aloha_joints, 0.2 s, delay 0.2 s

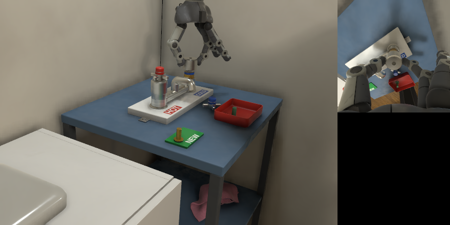R joints -12 46 -31 86 9 64 71, 676 -96 123, 0 0 -100, -43 -90 0, 40, tips 0 -32 175, 30 114 166, 0 31 178, -30 116 164. Torso joints 789. Base. Camera 51 741 369, 59 -71 -38, -75 -66 4
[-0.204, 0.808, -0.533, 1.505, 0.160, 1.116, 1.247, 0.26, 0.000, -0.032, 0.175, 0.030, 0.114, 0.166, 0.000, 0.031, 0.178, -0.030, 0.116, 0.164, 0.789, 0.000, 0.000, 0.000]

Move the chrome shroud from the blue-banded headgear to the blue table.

[-0.220, 0.727, -0.567, 1.538, 0.115, 1.181, 1.254, 0.16, 0.000, -0.023, 0.173, 0.030, 0.106, 0.171, 0.000, 0.017, 0.174, -0.030, 0.109, 0.169, 0.789, 0.000, 0.000, 0.000]
